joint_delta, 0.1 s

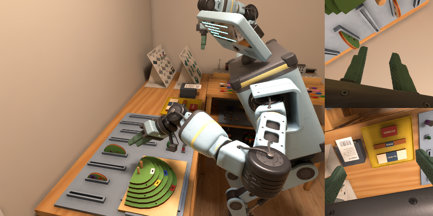R joints 26 142 42 105 149 -98 42, 352 -251 395, 0 0 -100, 0 100 0, 110. L joints 104 83 -70 128 45 -62 14, 550 402 153, 80 9 -59, 36 72 59, 36. Torso joints 354. Base. Camera 288 1016 635, 21 -86 -46, -97 -23 -2

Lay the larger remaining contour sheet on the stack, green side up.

L514421512444544421541500 B500500500
